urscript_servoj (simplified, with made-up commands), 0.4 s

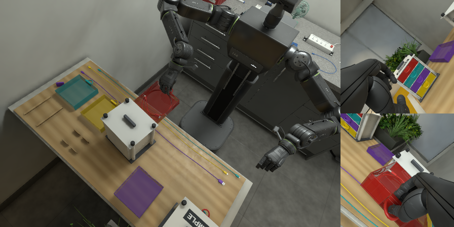R joints 110 55 -111 115 64 -60 68, 542 -189 224, 3 5 -100, 100 5 3, 4, tips 13 30 104, 18 47 106, 4 46 105, -10 44 102, -23 42 92. L joints 45 69 -39 109 51 -39 21, 601 316 256, 51 -3 -86, -81 32 -49, 15, tips 14 -20 90, 14 -59 91, 5 -37 62, -8 -34 55, -18 -33 50. Torso joints 800. Base. Camera 1065 98 1010, -47 -22 -85, -61 78 14
right: servoj([1.9173, 0.9560, -1.9312, 2.0157, 1.1137, -1.0435, 1.1852])
right: rq_move(243)
right: set_thumb([0.013, 0.030, 0.104])
right: set_index([0.018, 0.047, 0.106])
right: set_middle([0.004, 0.046, 0.105])
right: set_ring([-0.010, 0.044, 0.102])
right: set_little([-0.023, 0.042, 0.092])
left: servoj([0.7887, 1.2102, -0.6807, 1.9073, 0.8932, -0.6852, 0.3620])
left: rq_move(207)
left: set_thumb([0.014, -0.020, 0.090])
left: set_index([0.014, -0.059, 0.091])
left: set_middle([0.005, -0.037, 0.062])
left: set_ring([-0.008, -0.034, 0.055])
left: set_little([-0.018, -0.033, 0.050])
set_torso([0.800])
set_base([0.000, 0.000, 0.0000])

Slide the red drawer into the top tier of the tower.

right: servoj([1.8676, 1.0098, -1.9451, 2.0856, 0.8984, -0.9818, 1.2640])
right: rq_move(255)
right: set_thumb([0.012, 0.061, 0.089])
right: set_index([0.015, 0.022, 0.091])
right: set_middle([0.004, 0.035, 0.099])
right: set_ring([-0.009, 0.039, 0.100])
right: set_little([-0.022, 0.041, 0.091])
left: set_thumb([0.015, -0.019, 0.091])
left: set_index([0.015, -0.059, 0.091])
set_base([0.000, 0.000, -0.0001])
